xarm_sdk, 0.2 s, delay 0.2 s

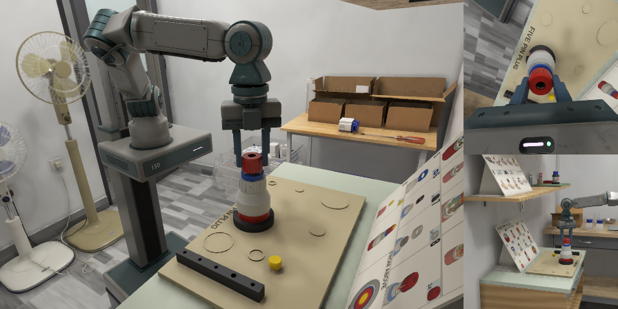R 651 -134 163, 0 0 -100, 76 66 0, 42. Camera 980 -553 394, -63 68 -38, 75 66 -6
arm.set_servo_cartesian([650.9, -134.2, 163.0, -179.8, 0.2, 131.0])
arm.set_gripper_position(322)

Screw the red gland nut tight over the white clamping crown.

arm.set_servo_cartesian([650.2, -134.8, 162.7, -180.4, -0.1, 78.4])
arm.set_gripper_position(243)
